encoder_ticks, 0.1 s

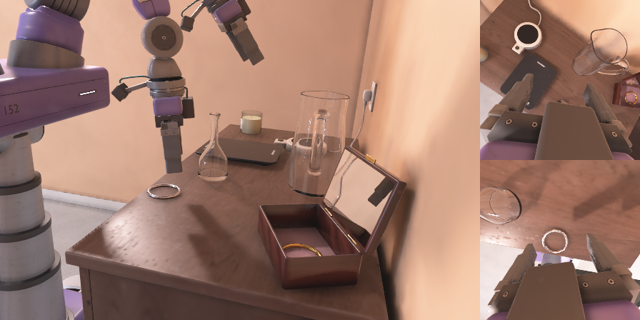R joints -39 58 -20 115 -6 12 10, 396 8 85, 9 4 -99, 38 -92 0, 94. L joints -24 22 -21 125 94 -26 -77, 488 219 275, 52 24 -82, 42 -91 0, 94. Torso joints 327. Camera 681 -634 324, -22 92 -32, 97 25 6
1605,2707,1817,3355,1980,2188,2158,94,1777,2294,1805,3469,3120,1747,1168,94,327

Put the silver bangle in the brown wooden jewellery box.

1569,2706,1815,3401,1991,2159,2179,94,1776,2294,1805,3469,3121,1747,1168,94,327
